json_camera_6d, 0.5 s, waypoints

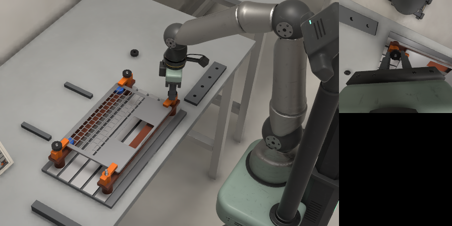R 9 -65 1777, -5 69 73, -5 72 -69, 28. Base. Camera 1349, 5 -68 -73
{"arm": {"position": [0.009, -0.065, 1.777], "rotation": [0.997, 0.074, 0.005, -0.050, 0.724, -0.688], "gripper": 0.028}, "base": [0.000, 0.000, 0.000]}

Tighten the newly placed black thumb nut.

{"arm": {"position": [0.010, -0.066, 1.777], "rotation": [0.998, 0.050, 0.028, -0.018, 0.726, -0.688], "gripper": 0.039}, "base": [0.000, 0.000, 0.000]}
